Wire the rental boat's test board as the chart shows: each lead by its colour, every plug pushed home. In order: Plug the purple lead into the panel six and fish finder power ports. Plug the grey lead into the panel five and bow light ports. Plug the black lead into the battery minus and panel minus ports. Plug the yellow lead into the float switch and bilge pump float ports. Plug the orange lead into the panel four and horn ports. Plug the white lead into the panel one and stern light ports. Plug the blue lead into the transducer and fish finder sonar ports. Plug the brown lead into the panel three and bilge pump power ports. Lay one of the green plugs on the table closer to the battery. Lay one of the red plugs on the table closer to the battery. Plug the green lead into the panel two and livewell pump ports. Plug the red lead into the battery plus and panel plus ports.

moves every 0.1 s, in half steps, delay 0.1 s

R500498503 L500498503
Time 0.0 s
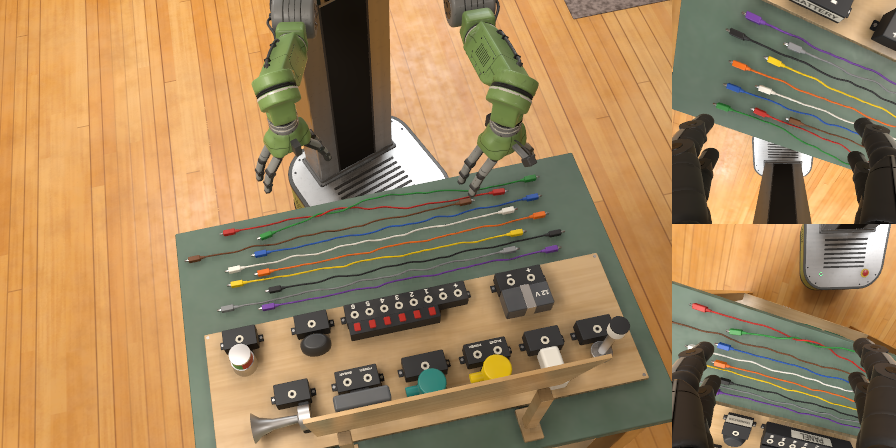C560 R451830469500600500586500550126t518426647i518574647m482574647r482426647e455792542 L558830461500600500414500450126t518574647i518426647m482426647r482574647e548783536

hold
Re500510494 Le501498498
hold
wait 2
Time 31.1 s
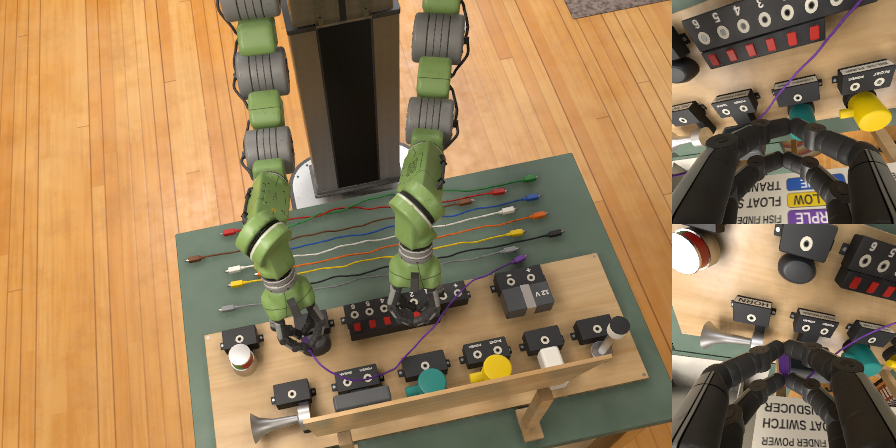C560 R458828371517592465591500542000t518494645i518507646m482508647r482493647e443804462 L510828380496592461600500491000t518511642i518500641m482494642r482505642e524802474

Li500491504m500498502
Lt500492497i500510494m500514492r500486492
Lt500476488i500531478m500530477r500469477
Lt500468482i500539467m500538466r500462466
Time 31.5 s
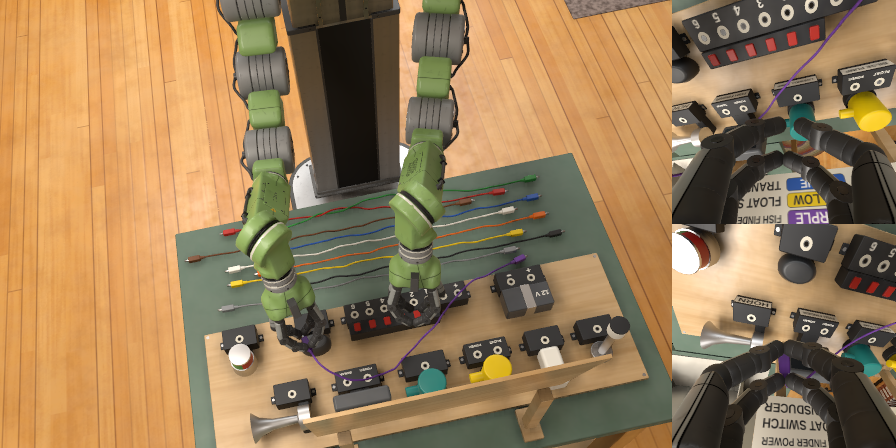C560 R458828371517592465591500542000t518494645i518507646m482508647r482493647e443804462 L510828380496592461600500491000t518512642i518498642m482494643r482505643e524802474

Lt500475484i500532473m500536468r500464468
Lt500481489i500525482m500530478r500470477
Lt500488492i500517488m500523485r500477485
Lt500494497i500509495m500515492r500484492
Lt500501500i500500501m500507498r500493498
Lt500507503i500491505m500498503r500502503
Lt500508503i500490505m500498503r500502503
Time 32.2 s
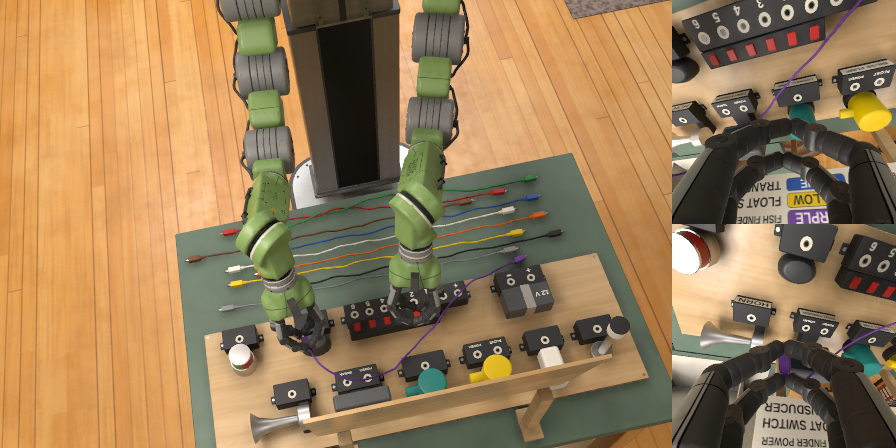C560 R458828371517592465591500542000t518494645i518507646m482508647r482493647e443804462 L510828380496592461600500491000t518511642i518500641m482494642r482505642e524802474

Lt500506502
Lt500489495i500514492m500517490r500483490
Lt500474486i500534476m500534475r500466474
Lt500468481i500540467m500539465r500461465
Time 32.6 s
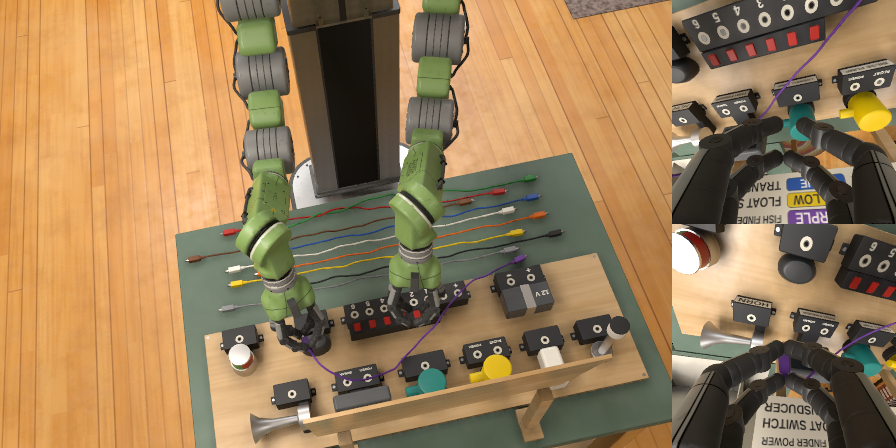C560 R458828371517592465591500542000t518494645i518507646m482508647r482493647e443804462 L510828380496592461600500491007t518516644i518493644m482493644r482506644e524802474

Lt500476485i500531474m500537468r500464468
Lt500482490i500523482m500529477r500471477
Lt500489494i500516490m500522486r500478486
Lt500496497i500507495m500514492r500486492
Lt500503501i500498501m500506498r500495498
Lt500508503i500490505m500497502r500503502
hold
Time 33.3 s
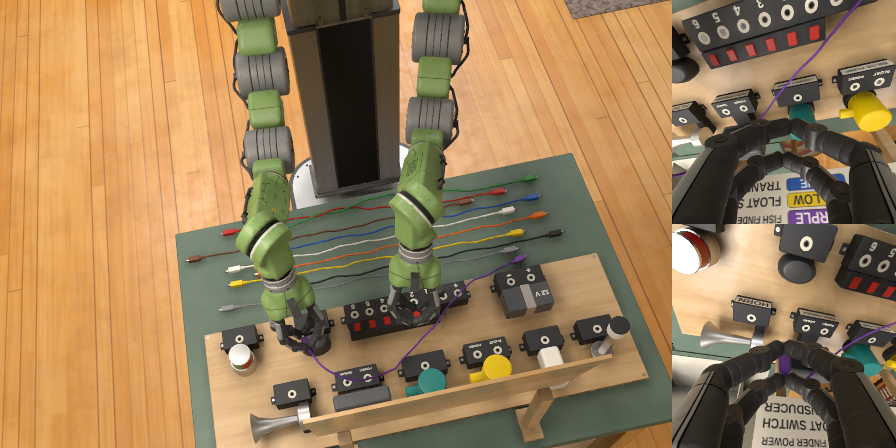C560 R458828371517592465591500542000t518494645i518507646m482508647r482493647e443804462 L510828380496592461600500491000t518512642i518499640m482494642r482505642e524802474

Lt500501501i500498502m500502500r500497500
Lt500483493i500521488m500522487r500478487
Lt500470484i500538471m500536471r500465471
Lt500472482i500536469m500537466r500463466
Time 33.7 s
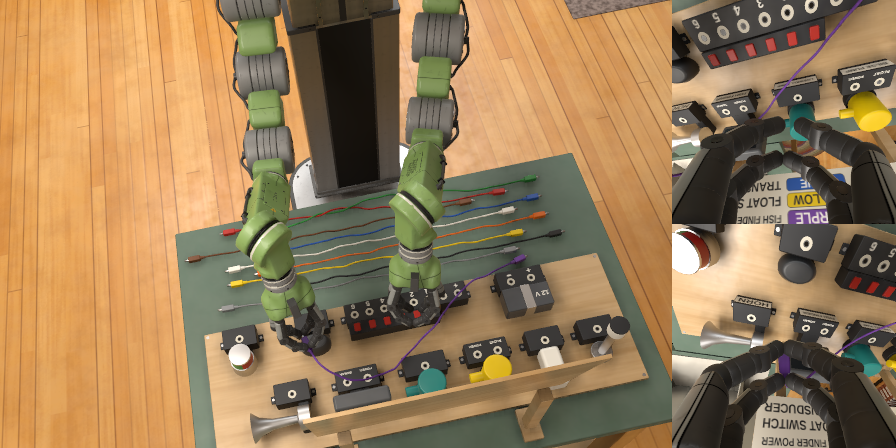C560 R458828371517592465591500542000t518494645i518507646m482508647r482493647e443804462 L510828380496592461600500491000t518513643i518497643m482494643r482505643e524802474

Lt500479487i500528478m500532474r500468474
Lt500486492i500520486m500525483r500476483
Lt500492496i500512493m500517491r500483490
Lt500499499i500503498m500509496r500491496
Lt500506502i500494503m500500501r500500501
Lt500508503i500491505m500497503r500503503
Li500492504m500498502r500502502
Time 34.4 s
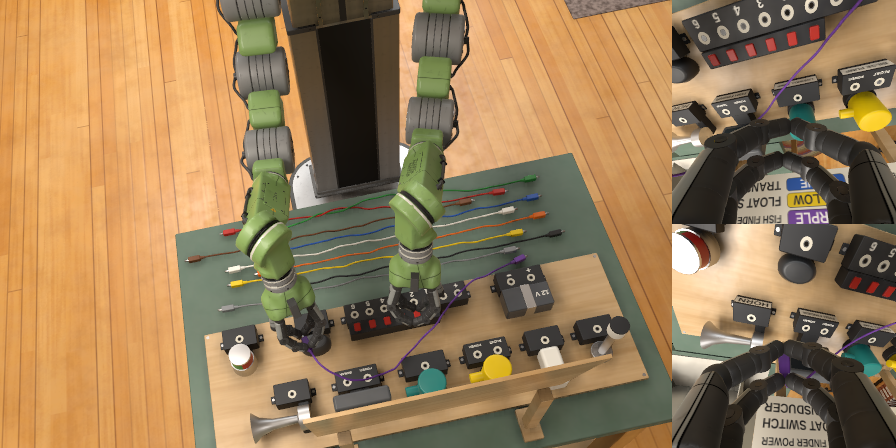C560 R458828371517592465591500542000t518494645i518507646m482508647r482493647e443804462 L510828380496592461600500491000t518512642i518499641m482494643r482505643e524802474

Lt500494498i500508497m500511495r500489495
Lt500477489i500529481m500530480r500470480
Lt500467480i500540466m500540465r500460465
Lt500476485i500531474m500536470r500464469
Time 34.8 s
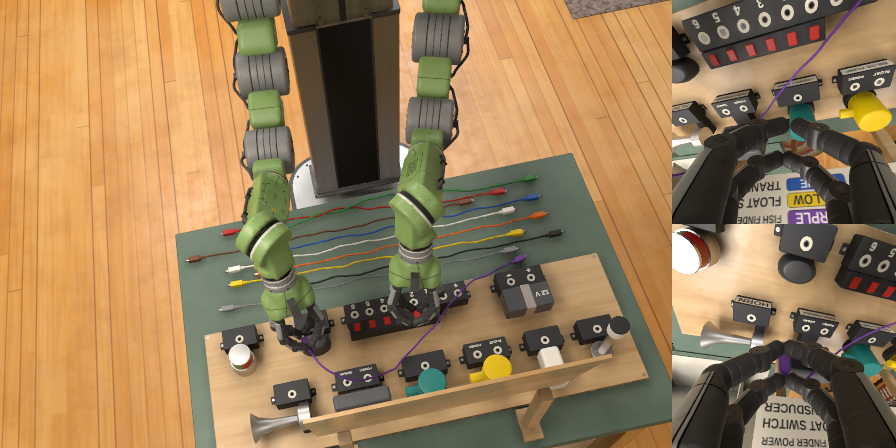C560 R458828371517592465591500542000t518494645i518507646m482508647r482493647e443804462 L510828380496592461600500491000t518511642i518500642m482494643r482505643e524802474

Lt500483490i500523483m500528479r500472478
Lt500490494i500515490m500520487r500480486
Lt500496498i500506496m500512493r500488493
Lt500503501i500497502m500504499r500496499
Lt500508503i500490505m500497503r500502503
Lr500502502
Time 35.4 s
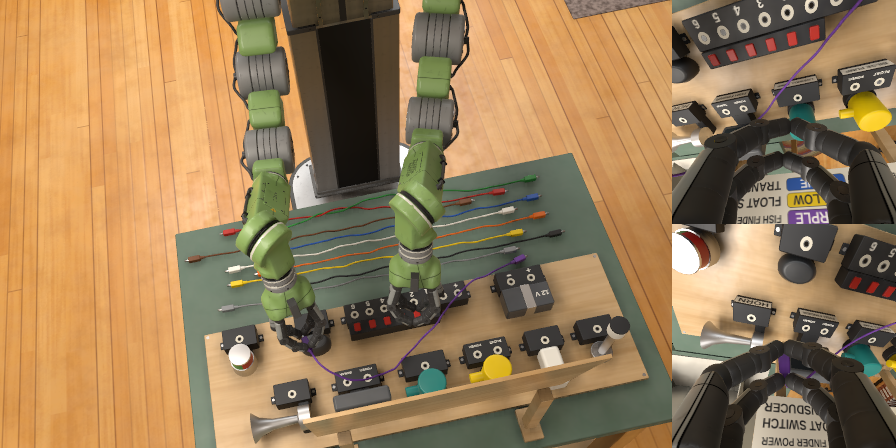C560 R458828371517592465591500542000t518494645i518507646m482508647r482493647e443804462 L510828380496592461600500491000t518512643i518498642m482494643r482506643e524802474

Lt500495498i500506497m500510495r500490495
Lt500478489i500528481m500530480r500471480
Lt500468481i500541466m500540465r500460465
Lt500475484i500533472m500538467r500463467
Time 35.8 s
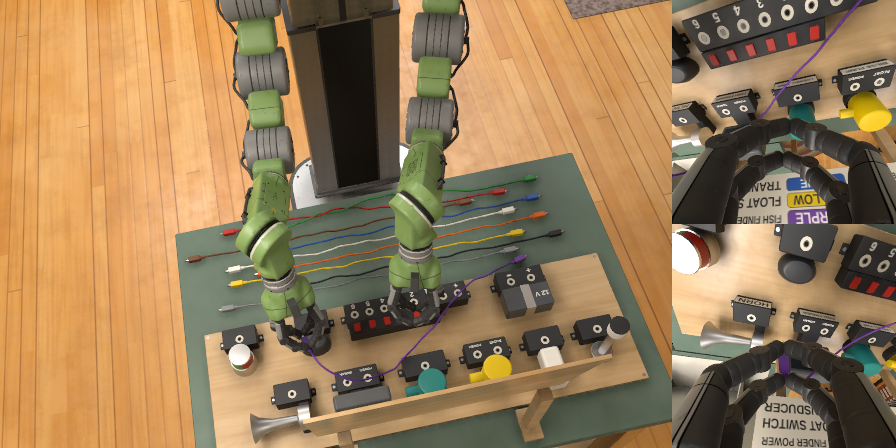C560 R458828371517592465591500542000t518494645i518507646m482508647r482493647e443804462 L510828380496592461600500491000t518510642i518500641m482495643r482505642e524802474

Lt500481488i500526480m500531475r500469475
Lt500487492i500518487m500524483r500476483
Lt500494497i500510494m500516491r500484491
Lt500501500i500501500m500508497r500492497
Lt500507503i500492504m500499502r500501502
Lt500508502i500490504m500498502r500503502
Lt500506502i500492504r500502501
Lt500491496i500512494m500515492r500486492
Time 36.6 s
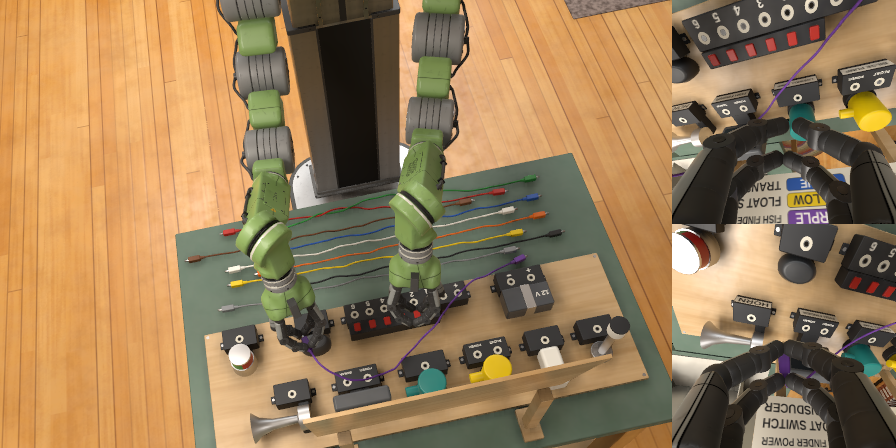C560 R458828371517592465591500542000t518494645i518507646m482508647r482493647e443804462 L510828380496592461600500491005t518516644i518495643m482492644r482507644e524802474

Lt500475488i500532478m500532477r500468477
Lt500468481i500540466m500539465r500460465
Lt500477486i500530475m500535470r500464470
Lt500483490i500522484m500528479r500472479
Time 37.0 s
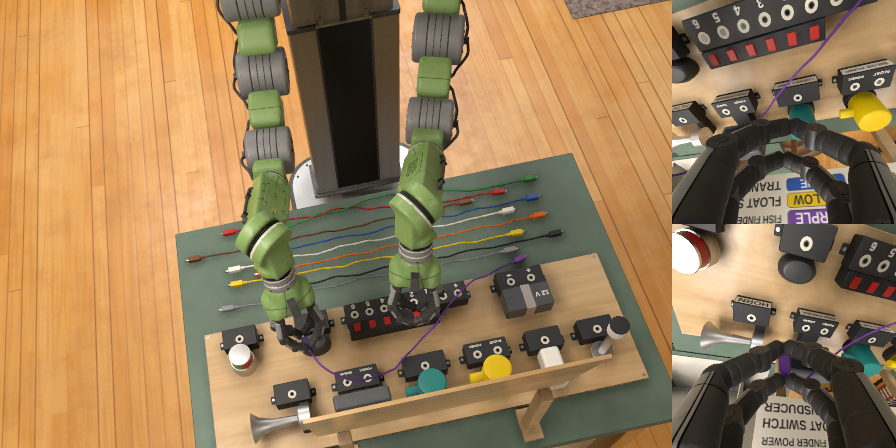C560 R458828371517592465591500542000t518494645i518507646m482508647r482493647e443804462 L510828380496592461600500491000t518510641i518501640m482495642r482504642e524802474

Lt500490495i500514491m500520488r500479487
Lt500497498i500506497m500512494r500487494
Lt500504501i500497502m500503499r500496499
Lt500508503i500490505m500497502r500503502
Ri500497499 Lt500507503m500498502r500502502
Lt500499500i500500501m500505498r500496498
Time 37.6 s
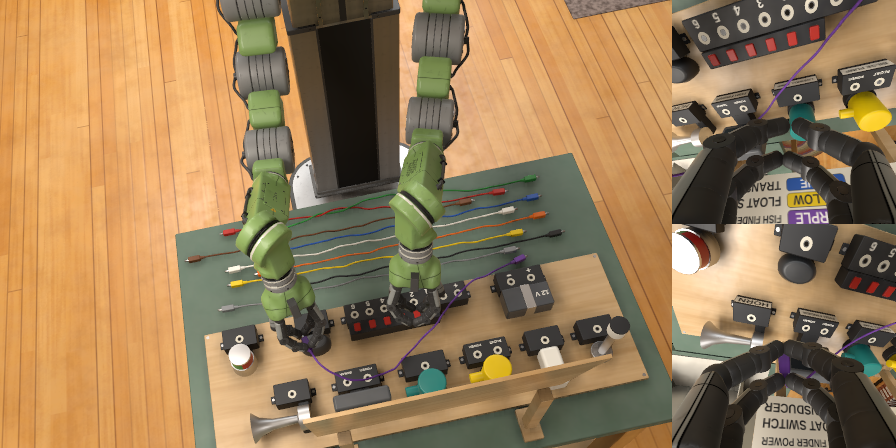C560 R458828371517592465591500542000t518494645i518507646m482508647r482493647e443804462 L510828380496592461600500491005t518516644i518495643m482492644r482506644e524802474

Lt500482492i500523486m500525485r500476485
Lt500470483i500539469m500538469r500462469
Lt500473484i500535470m500538467r500462467
Lt500480488i500527479m500532475r500468475
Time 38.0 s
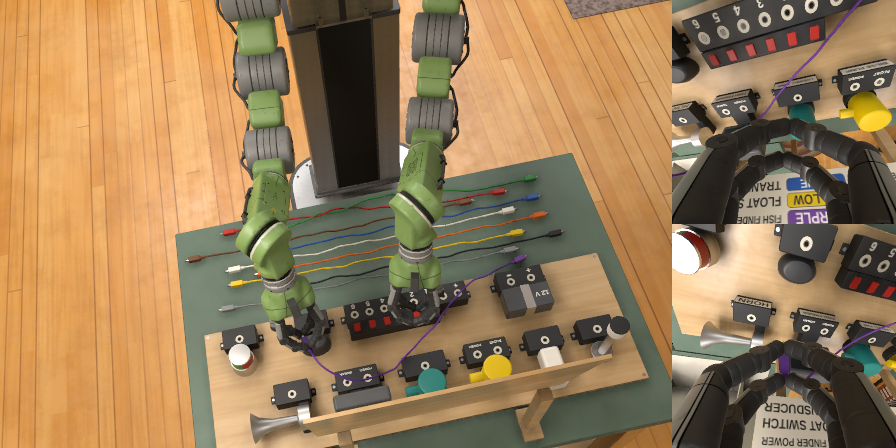C560 R458828371517592465591500542000t518494645i518507646m482508647r482493647e443804462 L510828380496592461600500491000t518509642i518500640m482495642r482504642e524802474

Lt500487493i500519487m500524484r500476483
Lt500494496i500511493m500516490r500483490
Lt500501500i500502500m500508497r500492497
Lt500507503i500493504m500499502r500501502
Lt500508503i500491505m500498503r500503503
Lt500504501i500494502m500501500r500500501
Lt500487493i500517489m500520487r500480487
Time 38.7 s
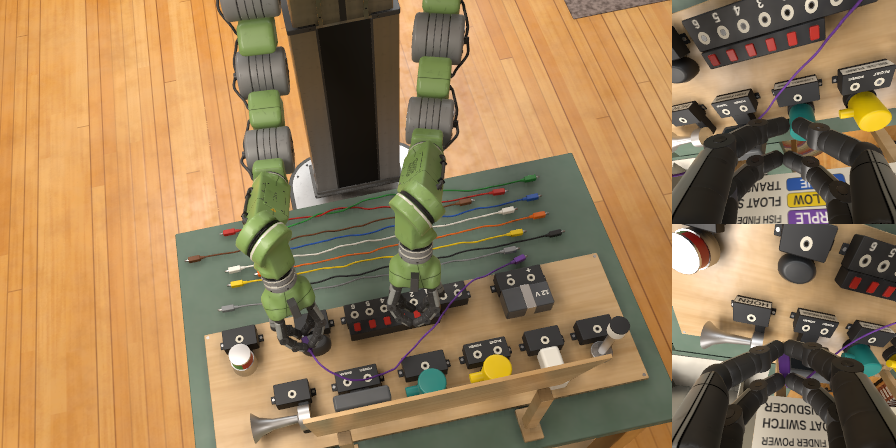C560 R458828371517592465591500542000t518494645i518507646m482508647r482493647e443804462 L510828380496592461600500491005t518516644i518495644m482492644r482507644e524802474

Lt500472485i500535473m500536472r500464471
Lt500470482i500537469m500538466r500461465
Lt500479488i500527479m500533474r500467473
Lt500486492i500520487m500525483r500475482
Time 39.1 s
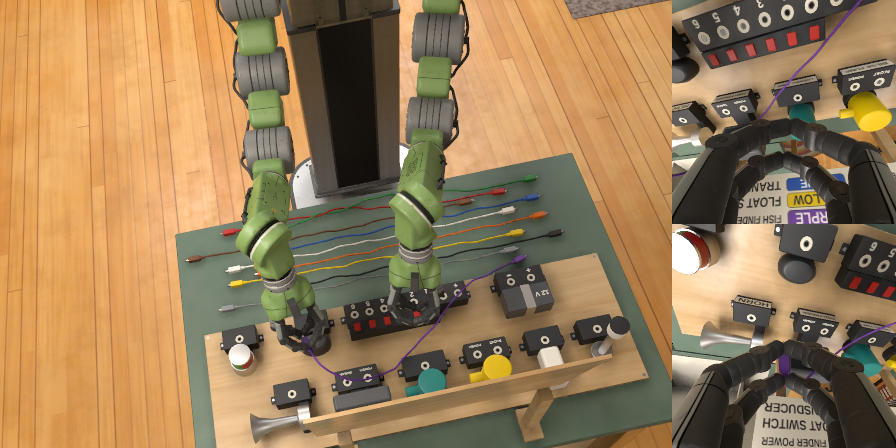C560 R458828371517592465591500542000t518494645i518507646m482508647r482493647e443804462 L510828380496592461600500491000t518510641i518500640m482495642r482504642e524802474

Lt500493496i500511493m500517490r500483489
Lt500499500i500503500m500509497r500491496
Lt500506502i500493504m500500501r500500501
Lt500508503i500490505m500497503r500502502
Lt500506502i500492504
Lt500494498i500508496m500510495r500489494
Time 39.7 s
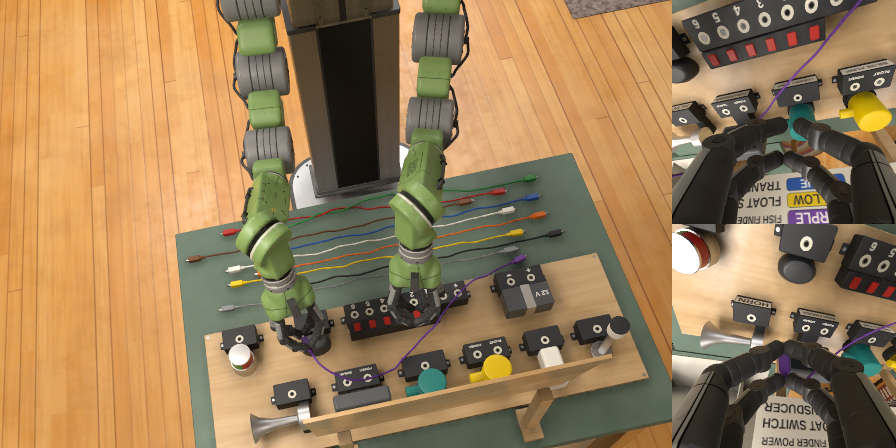C560 R458828371517592465591500542000t518494645i518507646m482508647r482493647e443804462 L510828380496592461600500491007t518517644i518493644m482493644r482507644e524802474

Lt500477489i500529481m500529480r500471480
Lt500468481i500541466m500540465r500460466
Lt500475484i500532473m500537468r500463468
Lt500482489i500524482m500530477r500471478
Lt500488493i500516489m500522485r500479486
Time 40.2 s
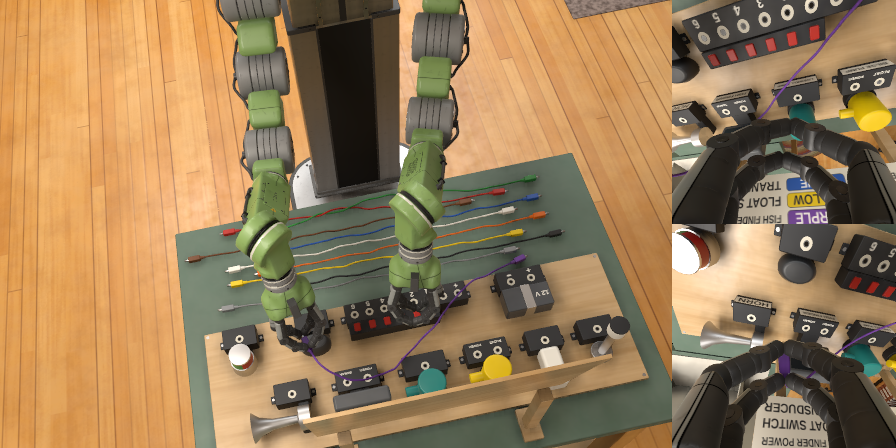C560 R458828371517592465591500542000t518494645i518507646m482508647r482493647e443804462 L510828380496592461600500491000t518510642i518500641m482494642r482504642e524802474

Lt500495497i500508495m500514492r500486492
Lt500502501i500499501m500506498r500495499
Lt500508503i500490505m500498502r500503503
Lm500498502
Lt500504502i500494503
Lt500486494i500518490m500518489r500482489
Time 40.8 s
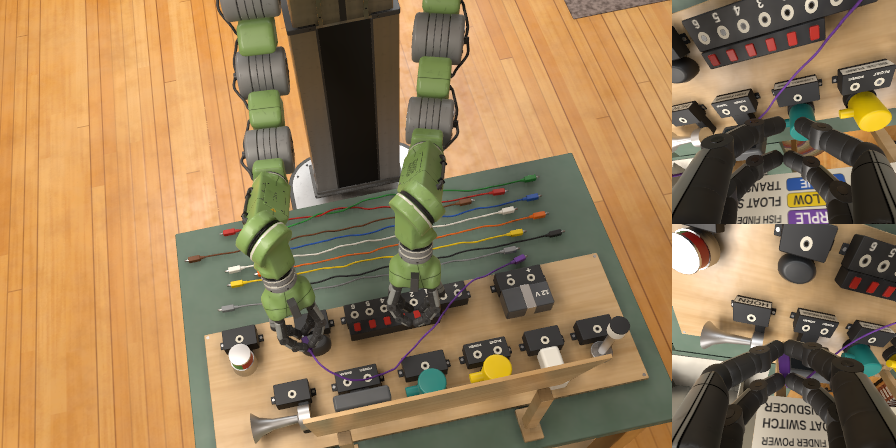C560 R458828371517592465591500542000t518494645i518507646m482508647r482493647e443804462 L510828380496592461600500491010t518518645i518492645m482492644r482507644e524802474

Lt500472485i500536474m500535474r500465473
Lt500469481i500539467m500539466r500461465
Lt500477486i500529476m500534472r500466471
Lt500484491i500522485m500527481r500474481
Lt500491495i500514492m500519489r500481489
Lt500497498i500505497m500511495r500489495
Lt500504501i500496502m500502500r500498500
Rt500503499i500496499 Lt500507502i500491504m500497502r500503502
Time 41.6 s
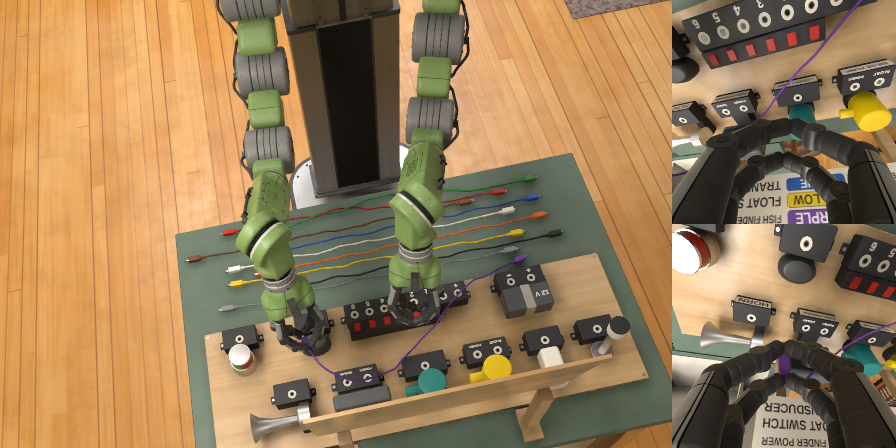C560 R458828371517592465591500542000t518494645i518507646m482508647r482493647e443804462 L510828380496592461600500491000t518511642i518500641m482494642r482505642e524802474

Lm500498502
Lt500495498i500506497m500510495r500490495
Lt500478490i500527482m500529481r500471480
Lt500468481i500540466m500540465r500460465
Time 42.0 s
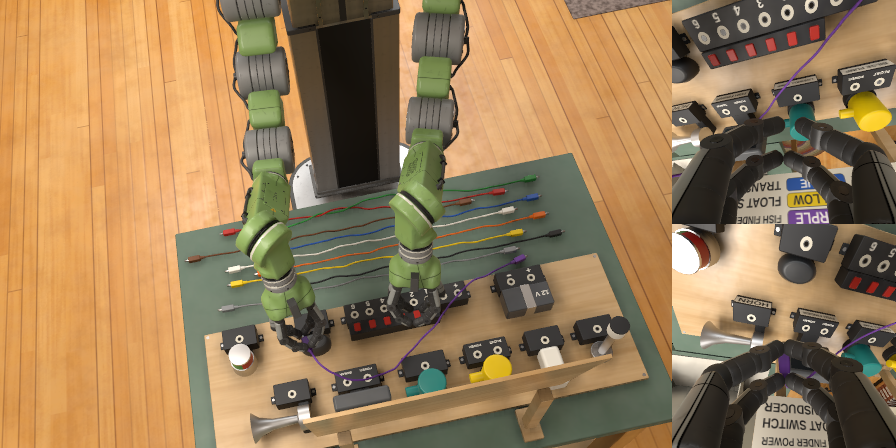C560 R458828371517592465591500542000t518494645i518507647m482508647r482493647e443804462 L510828380496592461600500491006t518516644i518494644m482493644r482506644e524802474

Lt500475484i500532473m500537468r500463468
Lt500482490i500525482m500529478r500470478
Lt500489494i500517489m500522486r500478486
Lt500496498i500508496m500514493r500486493
Lt500502501i500499501m500505499r500494499
Rt500502499 Lt500508503i500490505m500497503r500503503
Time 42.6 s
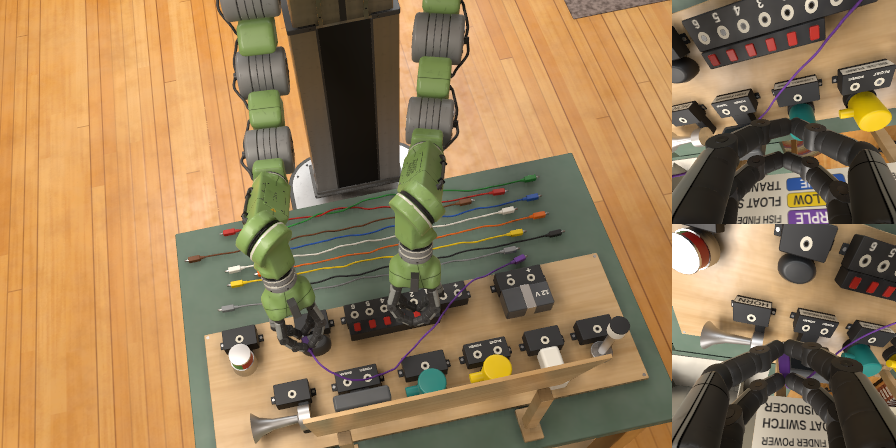C560 R458828371517592465591500542000t518494645i518507647m482508647r482493647e443804462 L510828380496592461600500491000t518511642i518500641m482494642r482505642e524802474

Lr500502502
Lt500503501i500496502m500501500r500499500
Lt500485493i500520488m500520487r500480487
Lt500471484i500537472m500536471r500464471
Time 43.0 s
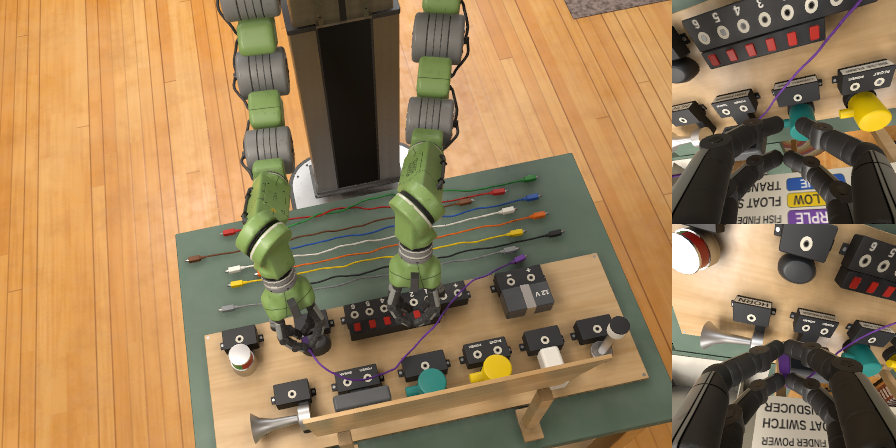C560 R458828371517592465591500542000t518493646i518506647m482508647r482493647e443804462 L510828380496592461600500491008t518517644i518493645m482492644r482507644e524802474

Lt500470482i500537469m500539466r500461466
Lt500478487i500528478m500533473r500467473
Lt500484491i500521486m500526482r500474481
Lt500491495i500513493m500518489r500482489
Lt500498499i500504499m500510496r500490496
Lt500505502i500495503m500501501r500499501
Lt500507502i500491504m500497502r500503502
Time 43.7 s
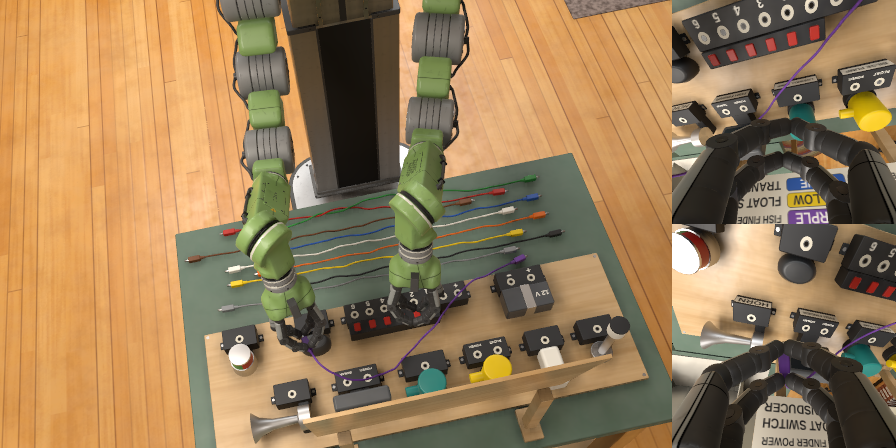C560 R458828371517592465591500542000t518493646i518506647m482508647r482493647e443804462 L510828380496592461600500491000t518511643i518500641m482494642r482505643e524802474

Lt500506502
Lt500494497i500507496m500511494r500489494
Lt500478489i500528481m500529480r500471480
Lt500506502i500489503m500490503r500510503
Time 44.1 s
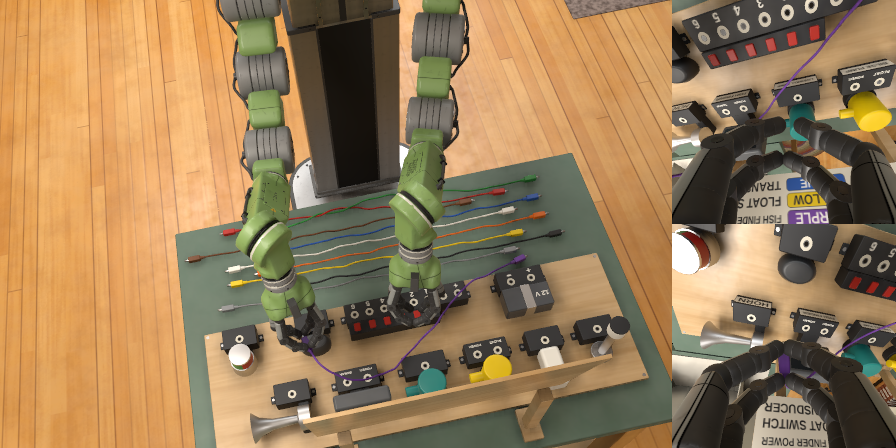C560 R458828371517592465591500542000t518493646i518506647m482508647r482493647e443804462 L510828380496592461600500491000t518513643i518497642m482494643r482505643e524802474

R495496512500498503500 L507498511500502497500i500481506m500483504r500518504
R488496524502496504500 L513496524501504496500t500508504
R479494534505488512500 L521496534506514490500i500490503m500490502r500510502
R472494542509480523500 L527496539511526481500t500498501i500497501m500498501r500502501
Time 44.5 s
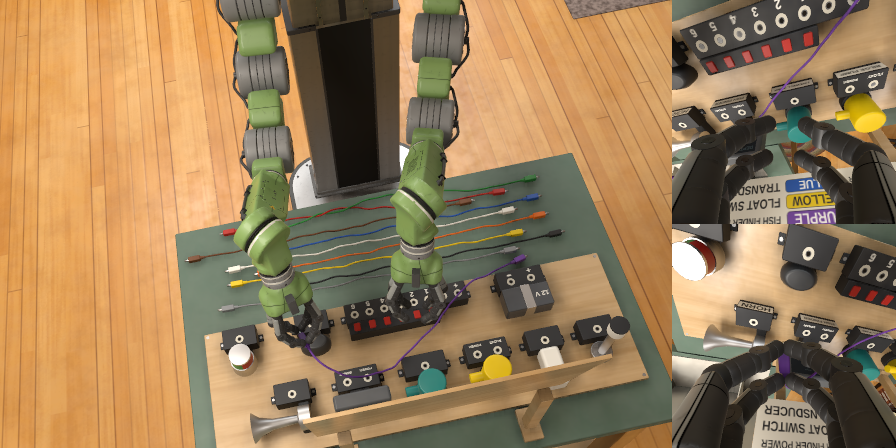C560 R456828374515593466590502544000t518493646i518506647m482508647r482493647e442805464 L512828383498593462599498488021t518520646i518483646m482480646r482520646e524804475

R466496552511474530500 L532498549516536475500t500498500i500501500m500502500r500498500
R460500563514470533500 L539500559519540472500t500498500
R452502572517466536500 L543504566519542469500m500503500r500498500
R448504579517466538500 L544506572519544469500t500499500r500498500
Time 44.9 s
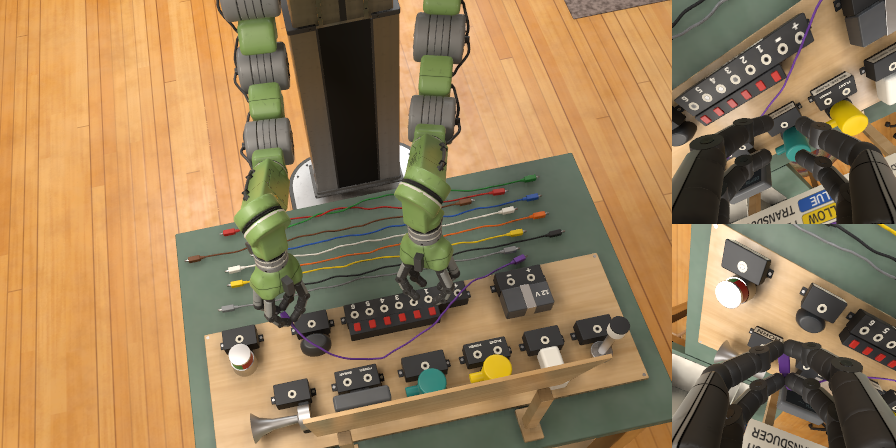C560 R447828386500597475577516562000t518493646i518506647m482508647r482493647e442804468 L519828394507596472591482462019t518518646i518483647m482481646r482519647e525805478

R445508582517468538500 L541510575522544469500t500499500i500501500m500502500r500498500
R445512582516468537500 L540512576522542469500r500498500
R448516579516468537500 L535516572520542467500m500501500
R449522575518468537500 L531520569520542467500i500501500m500501500
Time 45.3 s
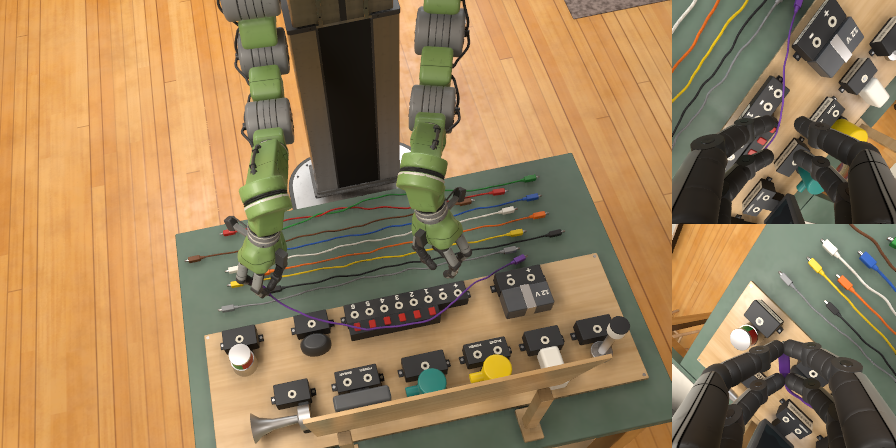C560 R435830403479596483554526580000t518493646i518506647m482508647r482493647e442804480 L528830410521596480568471433017t518517646i518483647m482483646r482517647e526808487

R450526568518468537500 L525524563520542467500m500501500r500499500
R452528562517468538500 L519528555520542467500t500499500m500502500r500499500
R455532556516468537500 L512530550520542467500m500501500r500499500
R456534549516468537500 L506532545520542467500
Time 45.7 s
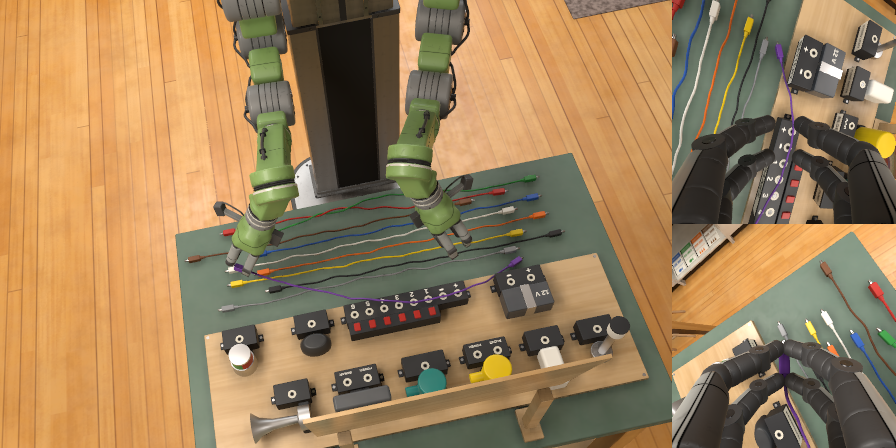C560 R424835417458589486525526593000t518493646i518506647m482508647r482493647e442808495 L533835422538591484536469412016t518516646i518484647m482484646r482516647e525812499

R456536542516468537500 L502534538519542469500
R456538533516468537500 L500536531519542469500
R455538525516468537500 L496538526519542469500
R453540518514468536500 L494538519519542469500
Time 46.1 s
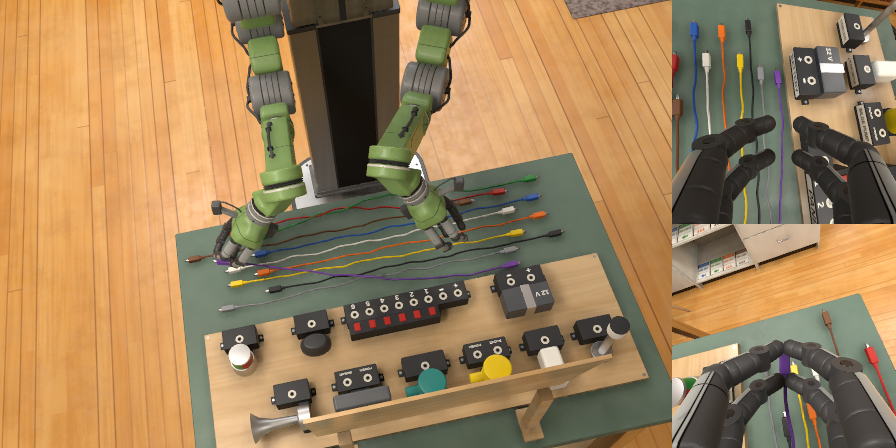C560 R413843425439577483496518598000t518493646i518506647m482508647r482493647e441815507 L534843430553583482500479402016t518516646i518484647m482484646r482516647e524817509

R454538511513470534500 L494536513518540470500
R456534505511472530500 L494532510516536475500
R463526500509476526500 L495526506513528479500
R471518497507482519500 L497518503509522484500
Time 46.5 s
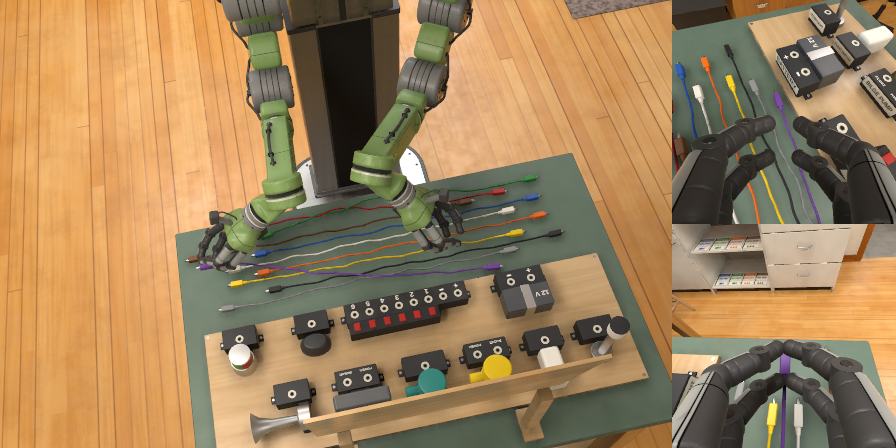C560 R403851426427563475471504596000t518493646i518506647m482508647r482493647e439821517 L533850432563573475469495405015t518516646i518484647m482484646r482516647e523822516

R483510499504490511500 L499510502505514491500
hold
hold
hold
